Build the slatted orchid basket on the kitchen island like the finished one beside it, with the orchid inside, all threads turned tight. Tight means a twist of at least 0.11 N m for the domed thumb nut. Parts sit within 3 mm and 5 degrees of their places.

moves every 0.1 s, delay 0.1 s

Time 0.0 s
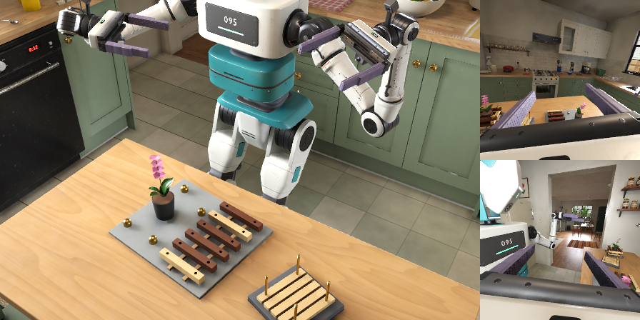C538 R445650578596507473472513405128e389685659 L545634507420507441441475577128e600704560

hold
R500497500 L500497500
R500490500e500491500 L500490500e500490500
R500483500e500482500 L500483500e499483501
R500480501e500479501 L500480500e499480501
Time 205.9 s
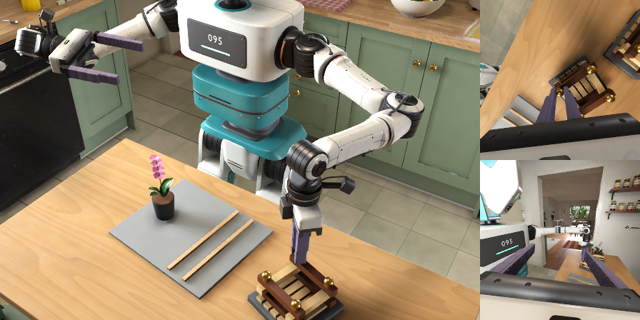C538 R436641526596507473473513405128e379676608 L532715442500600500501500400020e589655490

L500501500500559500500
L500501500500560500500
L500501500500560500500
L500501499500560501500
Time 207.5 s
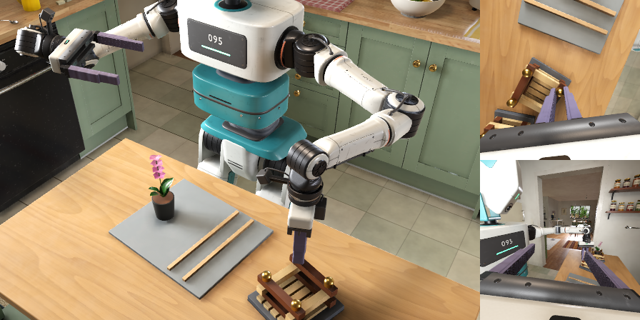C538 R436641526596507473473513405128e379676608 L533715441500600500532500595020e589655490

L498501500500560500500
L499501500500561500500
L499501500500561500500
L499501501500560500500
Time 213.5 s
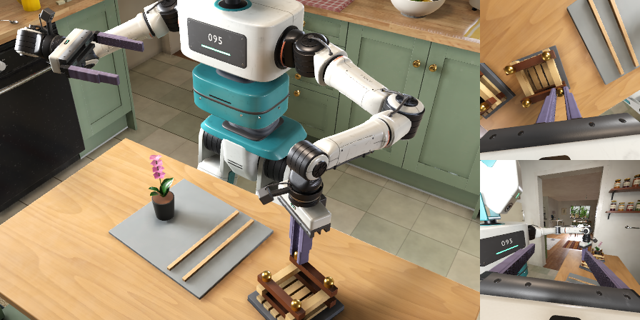C538 R436641526596507473473513405128e379676608 L533716442500600500476500597019e589655490

L499500500500561500500
L499500500500561500500
L499500500500560500500
L499500500500560500500
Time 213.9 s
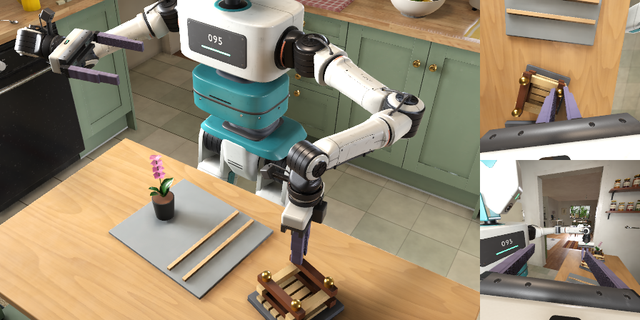C538 R436641526596507473473513405128e379676608 L533716441500600500561500579019e589655490

L499500500500560500500
L499500500500560500500
L499500500500560500500
L499500500500560500500
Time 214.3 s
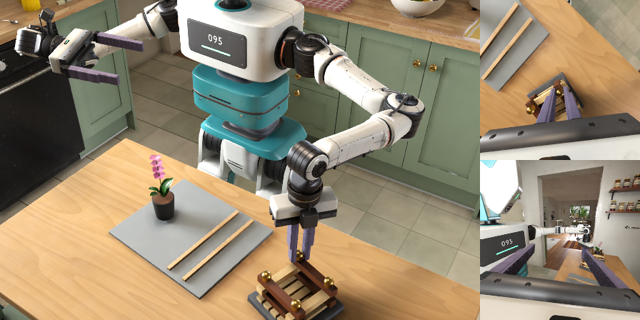C538 R436641526596507473473513405128e379676608 L532716441500600500600500501019e589655490

L499500500500556500512e501496500
L499500500500536500500
hold
L499500500500502500500
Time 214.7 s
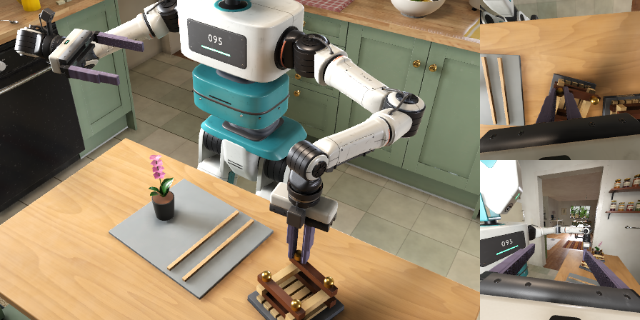C538 R436641526596507473473513405128e379676608 L532716441500600500586500449023e589654490

hold
L501500500
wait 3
L500500500500475500500
L500500500500450500500
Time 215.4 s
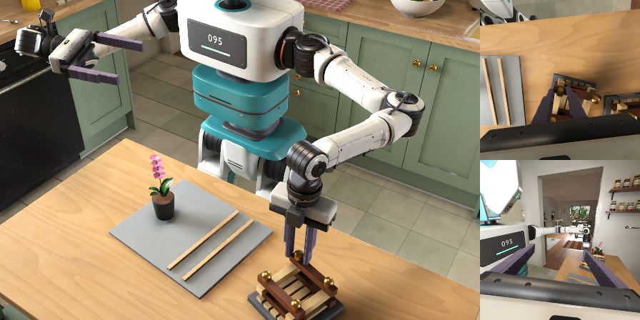C538 R436641526596507473473513405128e379676608 L532716441500600500588500453031e589655490

L500500500500441500500
L500500500500440500500
L500500500500440500500
L500500500500440501500
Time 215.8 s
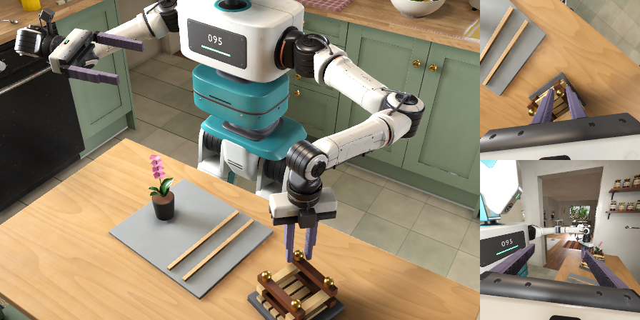C538 R436641526596507473473513405128e379676608 L532716441500600500592500538031e589655490

L500500500500440501500
L500500500500440500500
L500500500500440500500
L500500500500440500500e502497501
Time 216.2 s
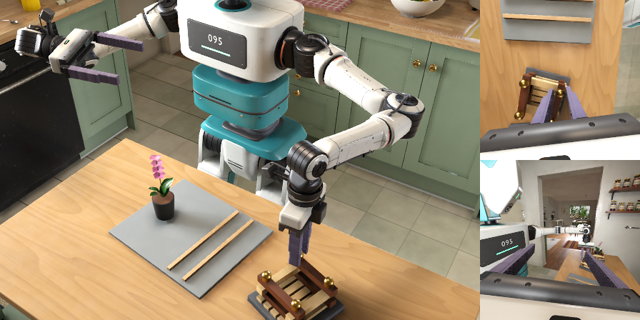C538 R436641526596507473473513405128e379676608 L532716441500600500528500596031e589656490

L500500500500440500500
L500500500500440500500
L500500500500440500500
L500500500500440500500
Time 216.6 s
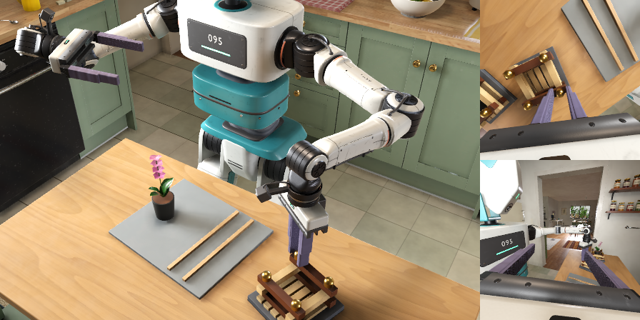C538 R436641526596507473473513405128e379676608 L532716441500600500442500582031e589655490

L500500500500440500500
L500500500500440500500
L500500500500440500500
L500500500500440500500
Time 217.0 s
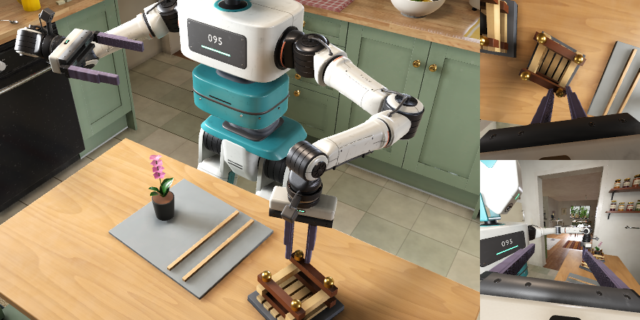C538 R436641526596507473473513405128e379676608 L532716441500600500400500506031e589656490

L500500500500440500500e502497501
L500500500500440500500
L500500500500440500500
L500500501500440500500
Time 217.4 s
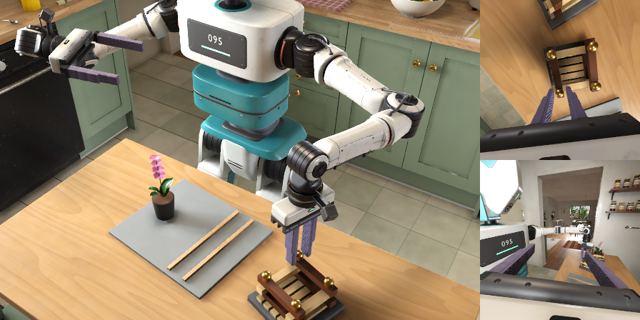C538 R436641526596507473473513405128e379676608 L532716441500600500426500433031e589655490

L500500500500440500500
L500500500500444500469
L500500500500464500500
hold
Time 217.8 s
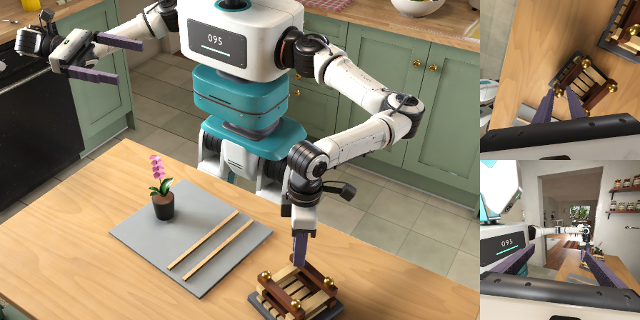C538 R436641526596507473473513405128e379676608 L532716441500600500510500401031e589656490

hold
hold
hold
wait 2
L500500500500525500500
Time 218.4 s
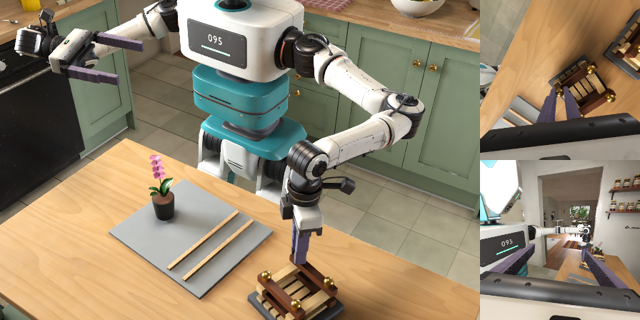C538 R436641526596507473473513405128e379676608 L532716441500600499515500401019e589656490

L500500500500550499500
L500500500500559499500
L500500500500559500500
L500500500500560500500e501495500
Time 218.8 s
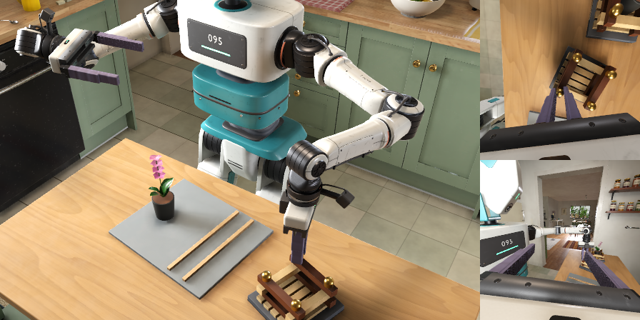C538 R436641526596507473473513405128e379676608 L532716442500600500458500409019e589656490

L500500499500560500500
L500500499500560500500
L500500499500560500500
L499500499500560500500
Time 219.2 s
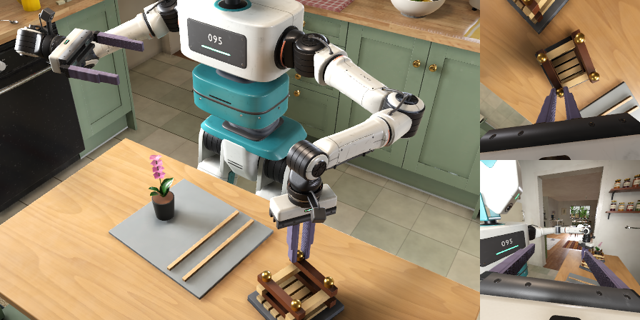C538 R436641526596507473473513405128e379676608 L532716442500600500403500476019e589655490

L499500499500560500500
L499500499500560500500
L499500499500560500500
L499500499500560500500
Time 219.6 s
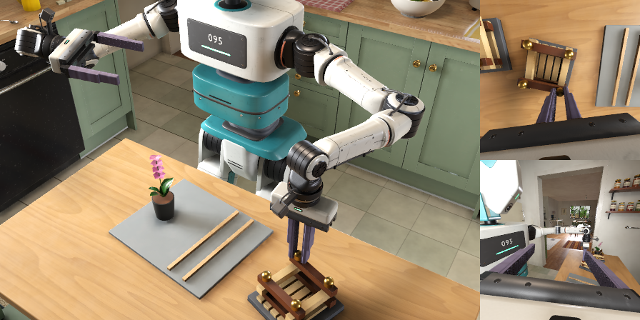C538 R436641526596507473473513405128e379676608 L533716442500600500421500561019e589655490

L499500499500560500500
L498500499500561501500
L498500500500561501500
L498500500500560500500e501496500
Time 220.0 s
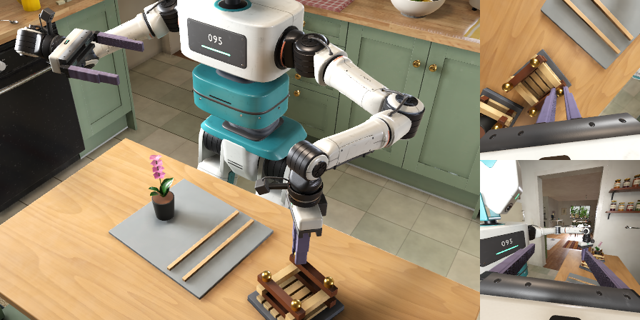C538 R436641526596507473473513405128e379676608 L533716441500600500510500599019e589656490

L498500500500560500500
L498500500500560500500
L499500500500560500500
L499500501500560500500
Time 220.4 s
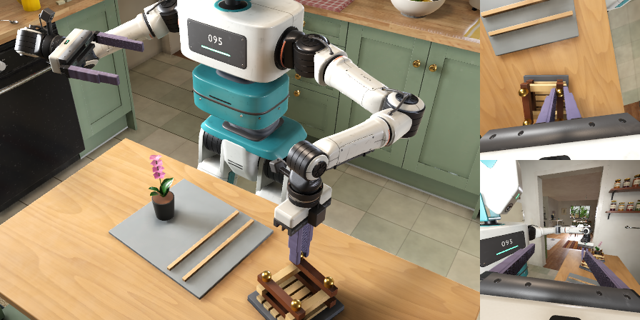C538 R436641526596507473473513405128e379676608 L533716441500600500584500555019e589655490

L499500501500560500500
L499500501501561500500
L499499501501557500512
L499499501500535500500
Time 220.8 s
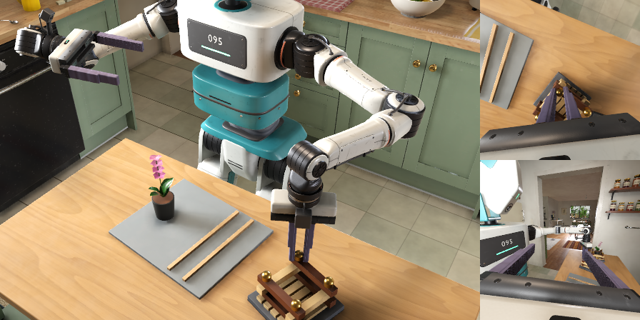C538 R436641526596507473473513405128e379676608 L532716441500600500595500468019e589655490

L499499501500513500500
hold
L500500500
hold
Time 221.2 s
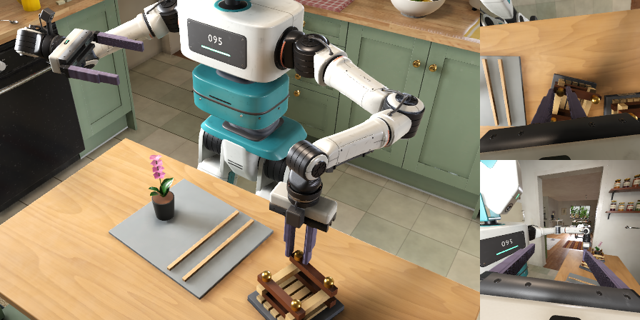C538 R436641526596507473473513405128e379676608 L532716442500600500586500449031e589655490

hold
hold
hold
L500500500500475500500
L500500500500450500500
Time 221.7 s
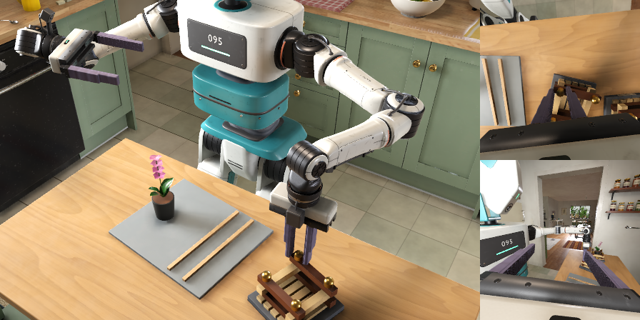C538 R436641526596507473473513405128e379676608 L532716442500600500588500453031e589655490

L500500500500441500500
L500500500500440500500e501496500
L500500500500440500500
L500499500500440500500
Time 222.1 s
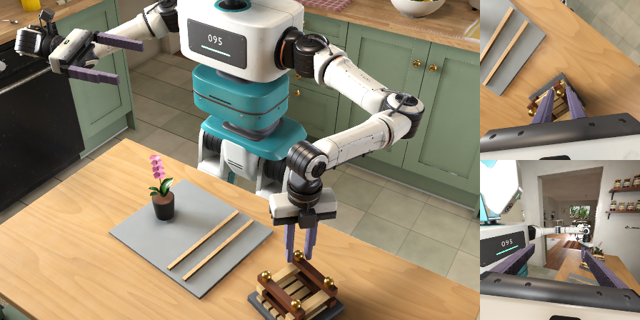C538 R436641526596507473473513405128e379676608 L532716441500600500592500538031e589655490

L500500500500440500500
L500500500500440500500
L500500500500440500500
L500500500500440500500
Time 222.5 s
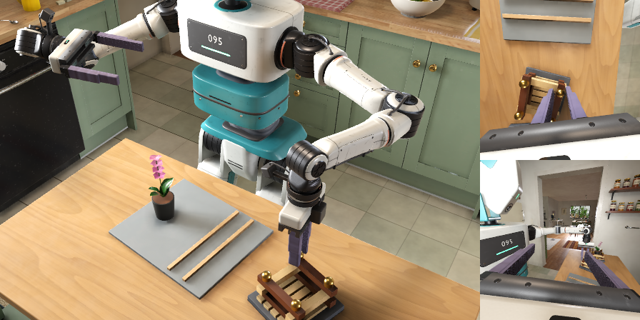C538 R436641526596507473473513405128e379676608 L532716442500600500528500596031e589655490

L500500500500440500500
L500500500500440500500
L500500500500440500500
L500500500499440500500
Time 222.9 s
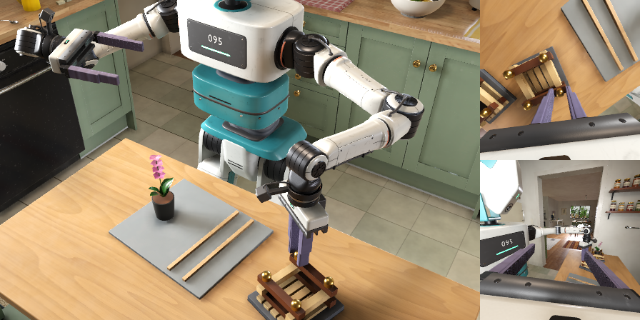C538 R436641526596507473473513405128e379676608 L532716442500600500442500582031e589656490

L500500500499440500500e502497501
L500500500500440500500
L500500499500440500500
L500501500500440500500
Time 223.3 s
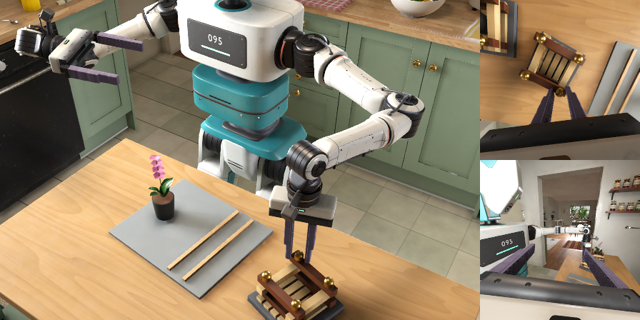C538 R436641526596507473473513405128e379676608 L532716441500600500401500517031e589655490

L500500500500440500500
L500499500500440500500
L500500500500440500500
L500501500500440500500
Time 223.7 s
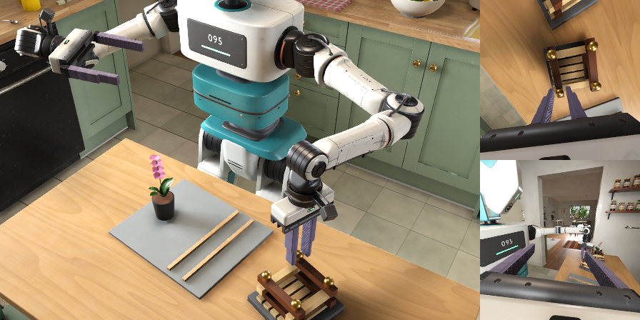C538 R436641526596507473473513405128e379676608 L532716441500600500433500425031e589656490

L500500500500440500500e502497501
L500499500500444500469
L500500500500464500500
hold
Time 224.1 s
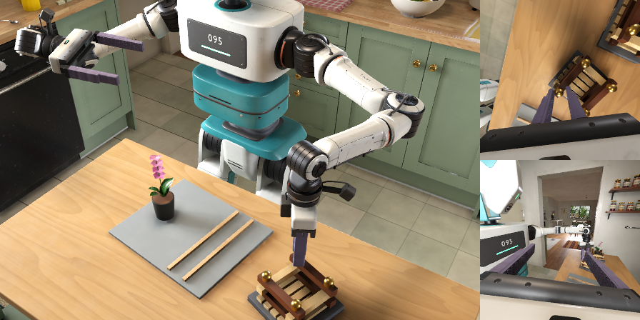C538 R436641526596507473473513405128e379676608 L532716441500600500510500401031e589655490

L500500500500498500500
hold
hold
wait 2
L500500500500525500500
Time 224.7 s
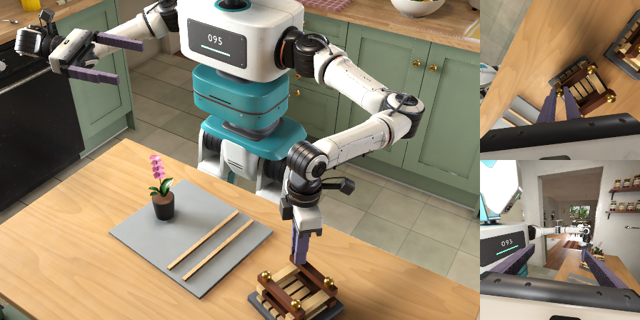C538 R436641526596507473473513405128e379676608 L532716441500600500515500401019e589655490

L500500500500550500500
L500500500500559500500
L500499500500560500500
L500499499500560500500
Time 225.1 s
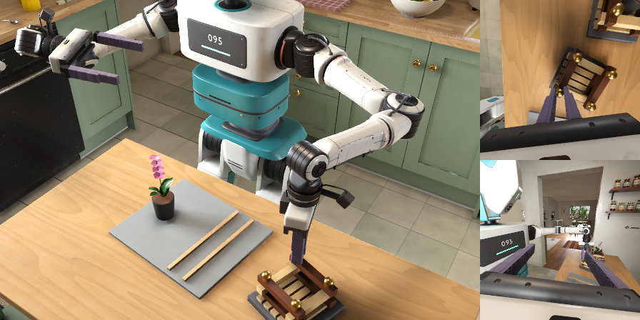C538 R436641526596507473473513405128e379676608 L532716442500600500448500414019e589656490

L500499499500560500500
L500499499500560500500
L500499499500560500500
L499499499499560500500e501495500
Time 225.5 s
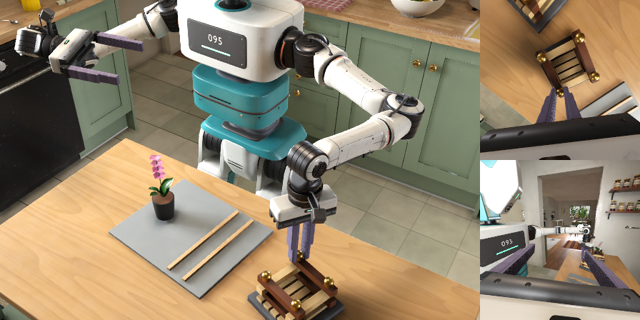C538 R436641526596507473473513405128e379676608 L532716442500600500401500487019e589656490

L499499499499560500500
L499499499500560500500
L499499499500560500500
L499499499500561501500
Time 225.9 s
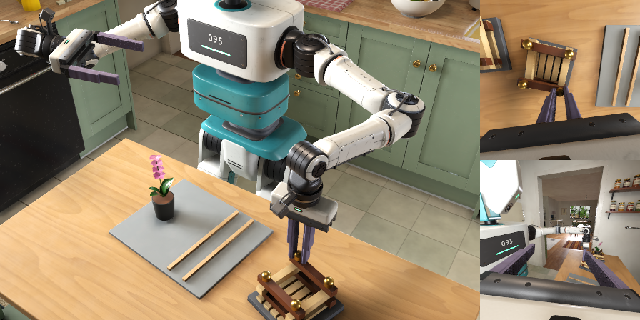C538 R436641526596507473473513405128e379676608 L533716442501600500428500569019e589655490

L498499499500561501500
L498499499500560501500
L498499500500560500500
L498499500500560500500
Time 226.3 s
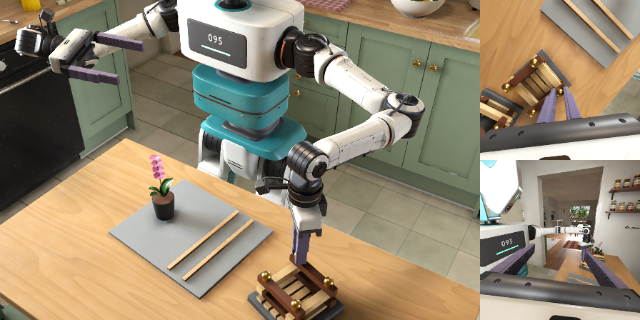C538 R436641526596507473473513405128e379676608 L533716441500600500510500600019e589655490

L498499500500560500500
L498499500500560500500
L498499500500561500500
L499499501500561500500e501496500
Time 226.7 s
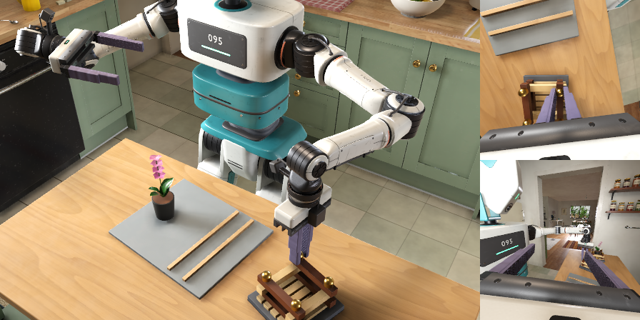C538 R436641526596507473473513405128e379676608 L533716441500600500584500554019e589656490

L499499501501560500500
L499499501501560500500
L499499501500556500512
L499499501500535500500
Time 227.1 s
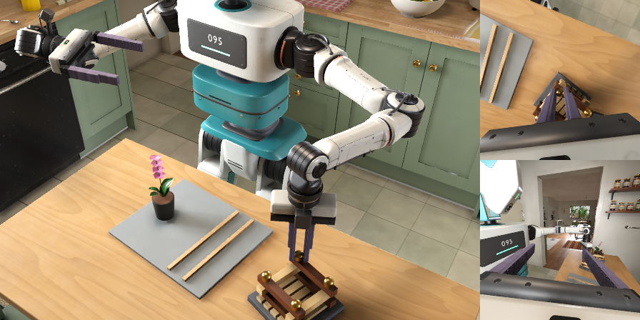C538 R436641526596507473473513405128e379676608 L532716441500600500595500469019e589655490

L500499501500513500500
hold
hold
hold
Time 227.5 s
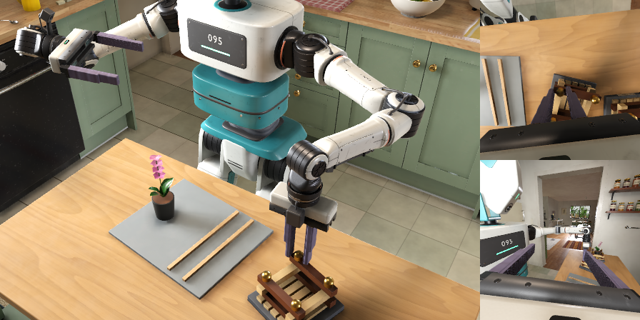C538 R436641526596507473473513405128e379676608 L532716442500600500586500449031e589655490

L500500500
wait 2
L500500500500476500500
L500500500500453500500
L500500500500444500500
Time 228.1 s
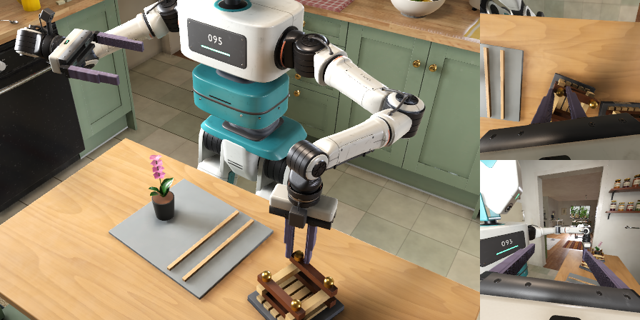C538 R436641526596507473473513405128e379676608 L532716442500600500598500481031e589655490

L500500500500443500500
L500500500500443500500
L500500500500443500500
L500500500500443501500e501497500
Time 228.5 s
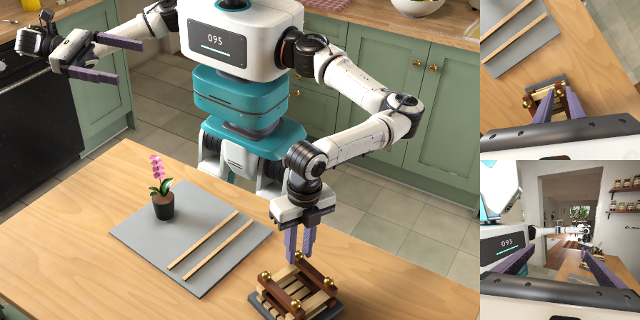C538 R436641526596507473473513405128e379676608 L532716442500600500579500562031e589656490

L500500499500443501500
L500500500500443500500
L500500500500444500500
L500500500500444500500
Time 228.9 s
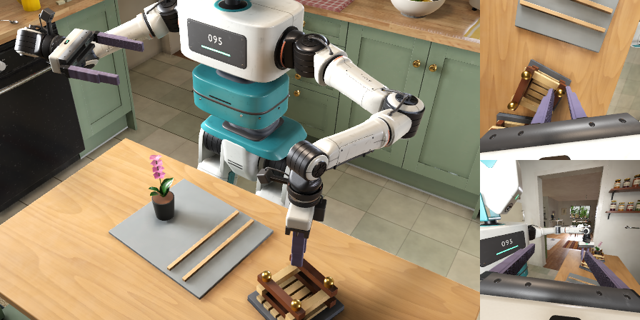C538 R436641526596507473473513405128e379676608 L532716441500600500506500600031e589655490

L500500500500443500500
L500500500500443500500
L500500500500443500500
L500500500500443500500
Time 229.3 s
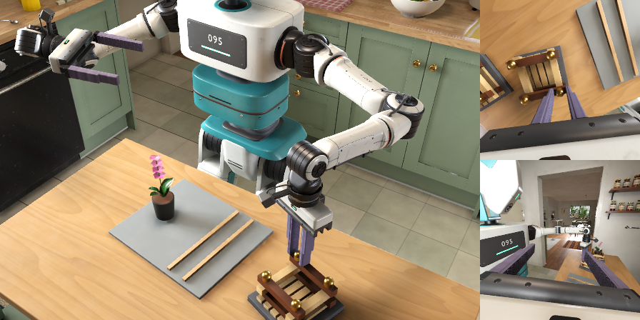C538 R436641526596507473473513405128e379676608 L532716441500600500429500570031e589656490

L500500500500443500500e502497501
L500500500500443500500
L500500500500443500500
L500500500500443500500
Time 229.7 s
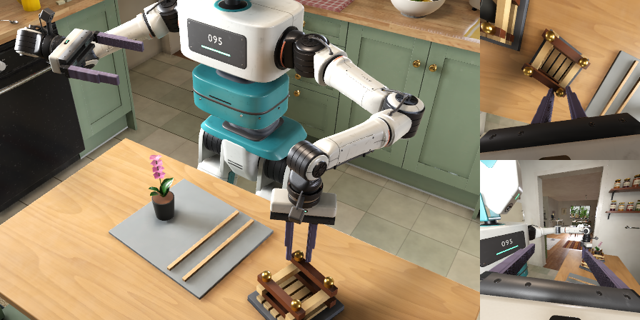C538 R436641526596507473473513405128e379676608 L532716441500600500400500492031e589655490

L500500500500443500500
L500500500500443500500
L500500500500447500494
L500500500500467500500
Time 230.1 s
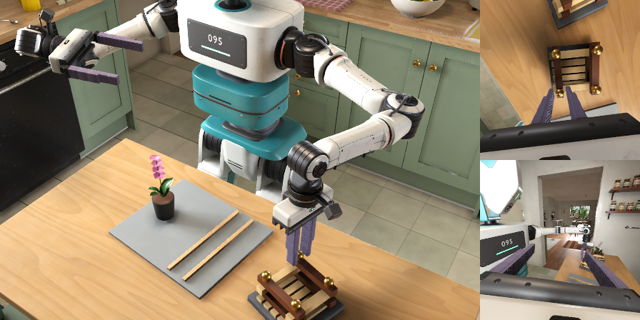C538 R436641526596507473473513405128e379676608 L532716441500600500432500427031e589656490

L500500500500488500500
hold
L500500500500500500494
hold
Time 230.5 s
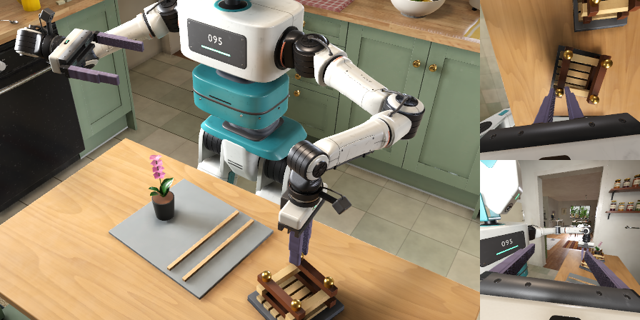C538 R436641526596507473473513405128e379676608 L532716442500600500448500415020e589656490

L499500500500500500494
hold
L499500500500501500494
hold
L500500500500500500500
hold
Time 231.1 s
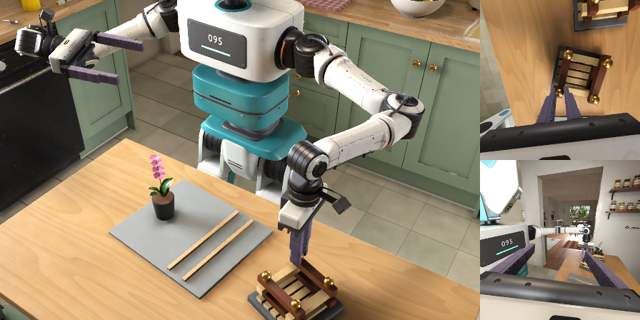C538 R436641526596507473473513405128e379676608 L532716442500600500447500415019e589656490

L499500500500504500500
L499500500500523500500
L499500500500544500500
L499500500500554500500
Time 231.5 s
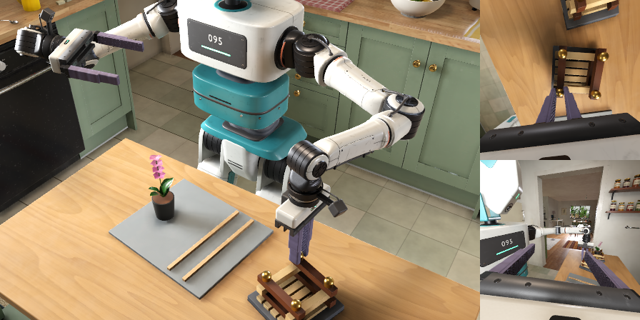C538 R436641526596507473473513405128e379676608 L532716442500600500429500430019e589656490

L499500500500555500500e501495500
L499500500500555500500
L499500500500556500500
L499500500500556500500
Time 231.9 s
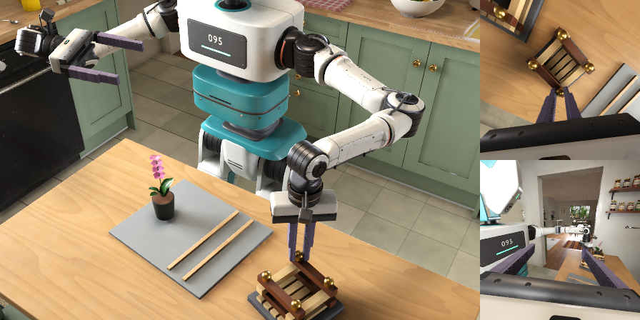C538 R436641526596507473473513405128e379676608 L532716442500600500401500515019e589655490

L499500500500556500500
L499500500500556500500
L499500500500556500500
L499500500500556500500
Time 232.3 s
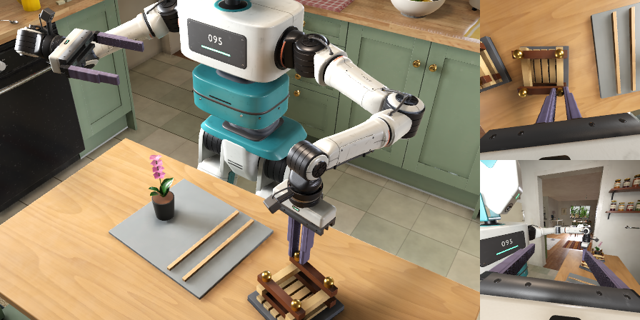C538 R436641526596507473473513405128e379676608 L533716442500600500445500583019e589655490

L499500500500556500500
L499500500500556500500
L499500500500556500500
L499500500500556500500
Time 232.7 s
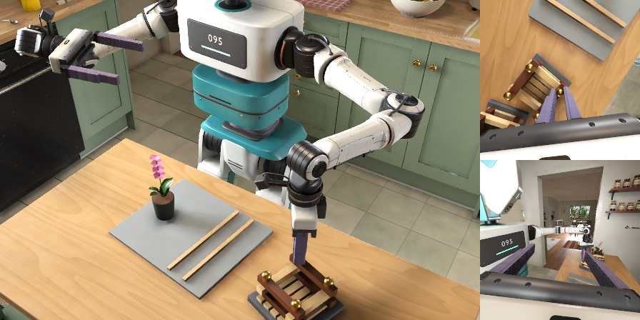C538 R436641526596507473473513405128e379676608 L533716441500600500525500597019e589656490

L499500500500556500500
L499500500500556500500e499497499
L499500500500556500500
L499500500500555500500
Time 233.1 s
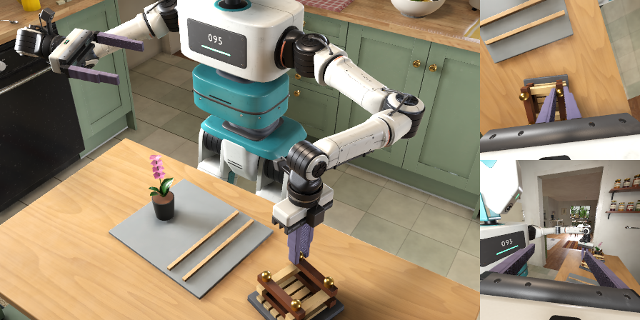C538 R436641526596507473473513405128e379676608 L532716441500600500589500546019e589655490

L499500500500552500500
L499500500500533500500
L499499500500513500504
hold
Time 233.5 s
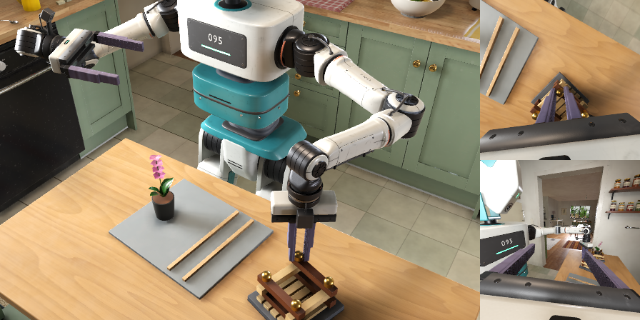C538 R436641526596507473473513405128e380676608 L532716442500600500600500499020e589655490

hold
hold
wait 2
L499499500500500500512
hold
